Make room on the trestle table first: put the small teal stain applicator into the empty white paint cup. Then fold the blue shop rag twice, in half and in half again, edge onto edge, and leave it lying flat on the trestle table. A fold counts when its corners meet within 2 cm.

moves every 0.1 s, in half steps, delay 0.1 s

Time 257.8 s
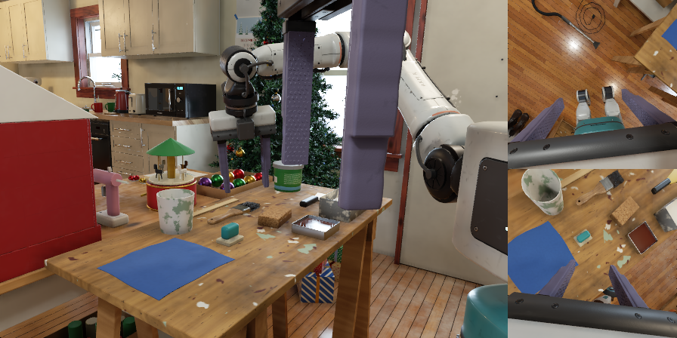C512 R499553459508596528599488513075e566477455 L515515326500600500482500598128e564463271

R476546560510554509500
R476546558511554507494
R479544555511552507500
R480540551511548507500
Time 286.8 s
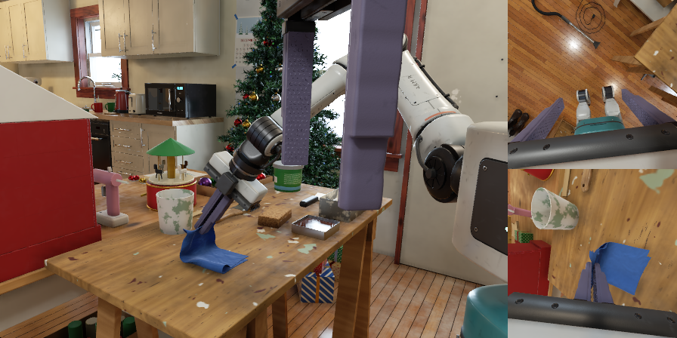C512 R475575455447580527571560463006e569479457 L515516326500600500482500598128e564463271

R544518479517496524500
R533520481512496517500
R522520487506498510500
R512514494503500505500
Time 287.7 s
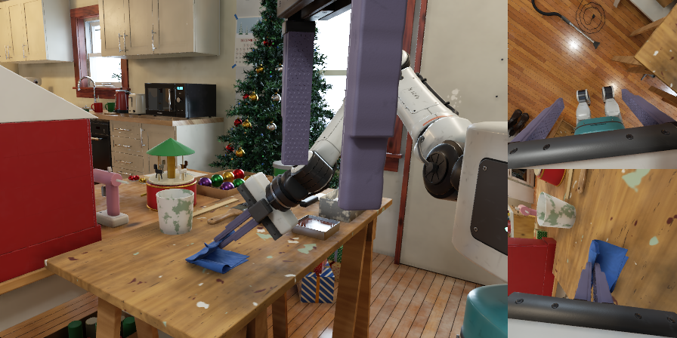C512 R485581450434567533561574472005e575488465 L515516326500600500482500598128e564463271

R517526498498502501500
R519530496498502501500
R515526497498502501510
R506510499498502501509
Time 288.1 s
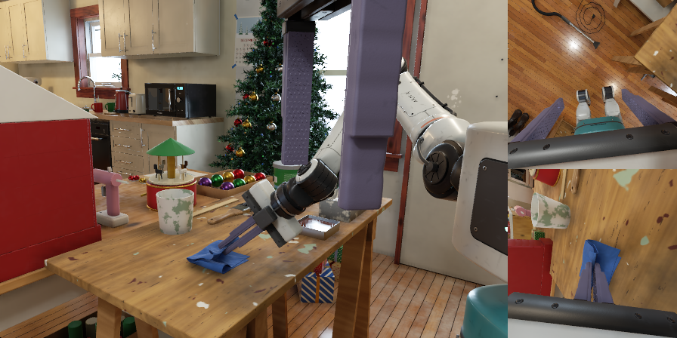C512 R488585449433567533560574470005e575491467 L515516326500600500482500598128e564463271

R498496501500502500523
R493492504
R493492504500500500500
hold
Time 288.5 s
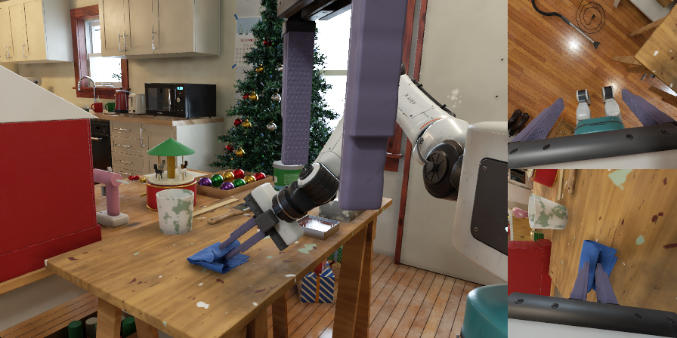C512 R488586450433567533559574469014e575492467 L515516326500600500482500598128e564463271

hold
hold
hold
hold
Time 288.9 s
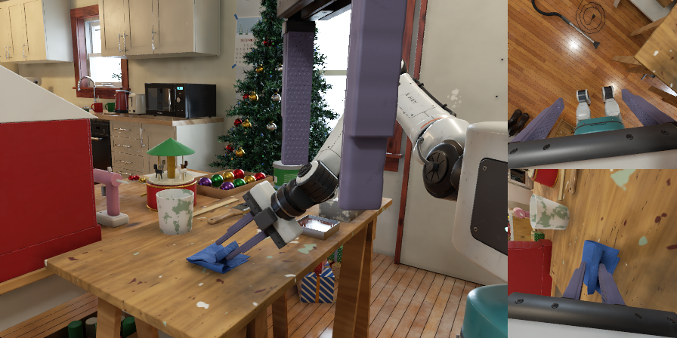C512 R488585450433567533559574469028e575492467 L515516326500600500482500598128e564463271

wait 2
R516484493494500488500
R530470486490500479503
R530464484487500475500
R523472489486500472515e519430445
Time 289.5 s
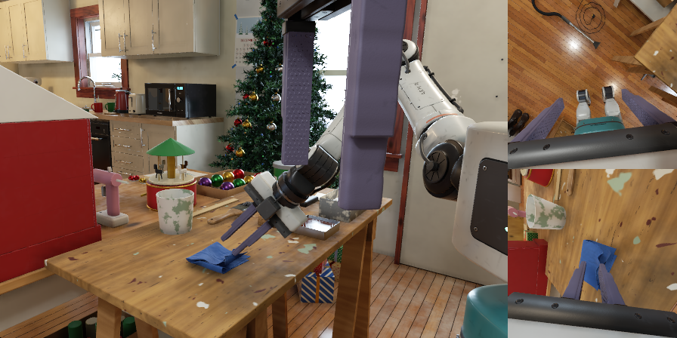C512 R492581448441575530566566466028e578484462 L515515326500600500482500598128e564463271

R507480497484500470500e504460464
R493488503485500468500e488490489
R487492505481500465513e476518515
R488492506478500460500e462538530
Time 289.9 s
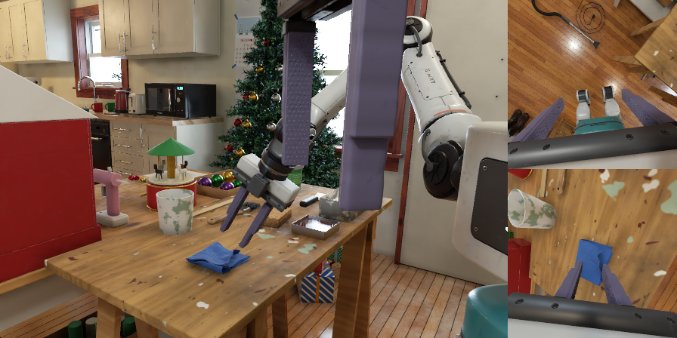C512 R492576448460589521579545459053e579474454 L515516326500600500482500598128e564463271

R491492502479500458506
R492494500483498467500
R494494501488500479500
R500496500494500490500
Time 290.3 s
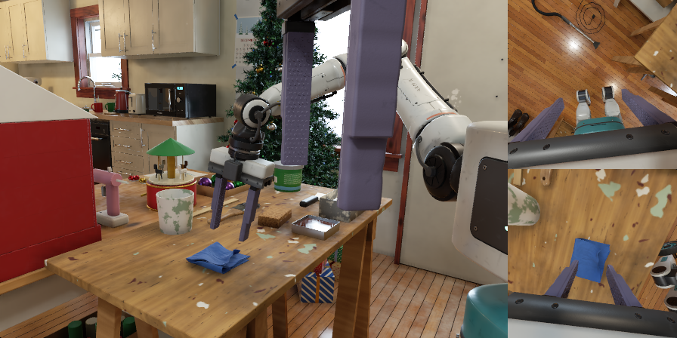C512 R490575449485599507588516455062e570482460 L515516326500600500482500598128e564463271

R500500500
hold
hold
R518526504496500489500
R536548504490500479500
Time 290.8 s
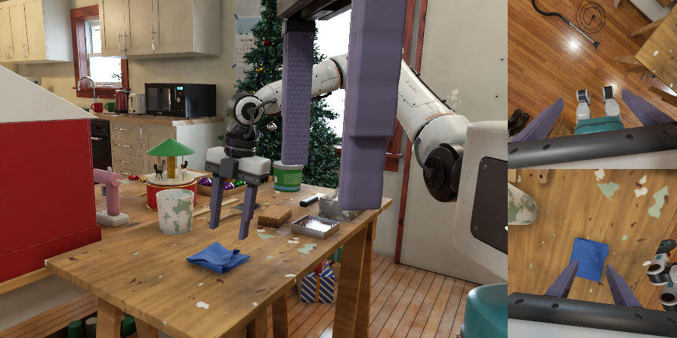C512 R490574449488599506588513455062e568483460 L515516326500600500482500598128e564463271

R539554501492500482500
R534544494494500490500
R531534489
R527528488
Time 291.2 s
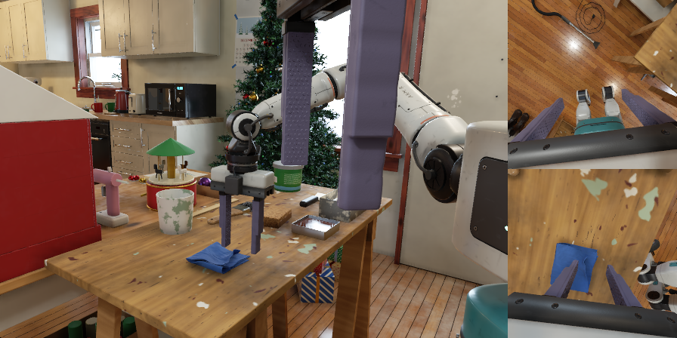C512 R498585449500600500589500454062e566488463 L515516326500600500482500598128e564463271

R523524489
R519520490
R512510494
R504502499
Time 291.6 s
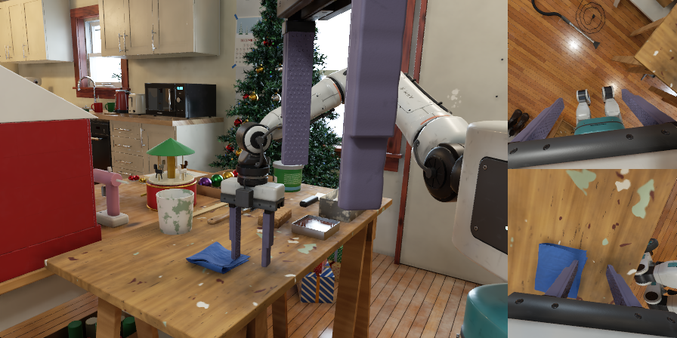C512 R503590446500600500589500454062e567488463 L515516326500600500482500598128e564463271

hold
hold
R500474500
R501444502500500498516
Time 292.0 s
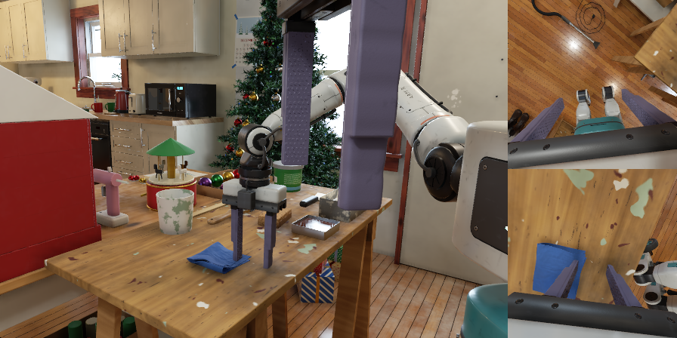C512 R504590446500600500589500454062e568488463 L515516326500600500482500598128e564463271

R509418506e535466483
R517404508500500500531
R520400511
R520410511500500500528
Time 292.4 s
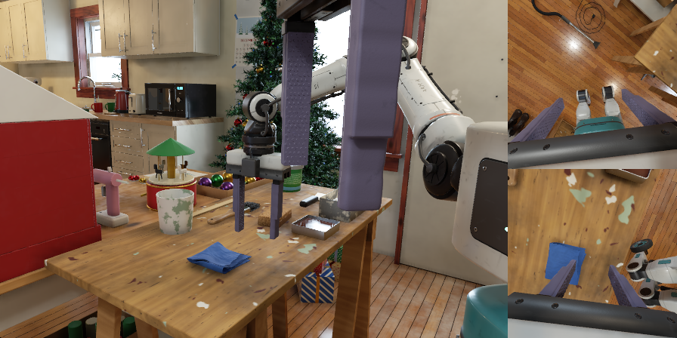C512 R506571447500600500589500454083e575482460 L515516326500600500482500598128e564463271

R515430507
R511452505
R505476503
hold
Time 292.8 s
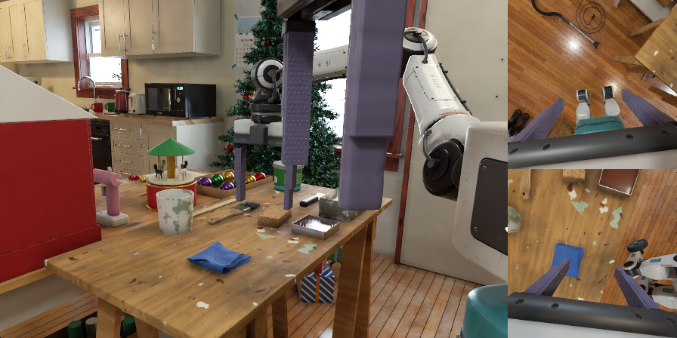C512 R509557449499600500589500454101e583478458 L515516326500600500482500598128e564463271

hold
hold
R480522506502500500493
R457546511503500503500
